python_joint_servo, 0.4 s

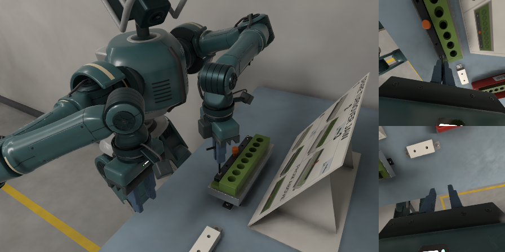R joints 98 87 -76 126 -76 108 -139, 311 -364 154, 0 0 -100, 1 -100 0, 30. L joints 111 -13 -95 74 -68 88 -40, 370 -155 138, 0 2 -100, 82 -58 -1, 5. Torso joints 329. Base. Camera 629 -627 586, -49 68 -55, 83 55 -6
right.servo_j([1.716, 1.513, -1.319, 2.197, -1.324, 1.888, -2.426])
right.gripper.move(0.030)
left.servo_j([1.934, -0.235, -1.662, 1.288, -1.184, 1.528, -0.693])
left.gripper.move(0.005)
torso.move(0.329)
base.move(0.000, 0.000, 0.000)

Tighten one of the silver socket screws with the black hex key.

right.servo_j([1.715, 1.514, -1.320, 2.197, -1.325, 1.886, -2.427])
left.servo_j([1.862, -0.231, -1.588, 1.285, -1.272, 1.587, -1.596])
left.gripper.move(0.000)
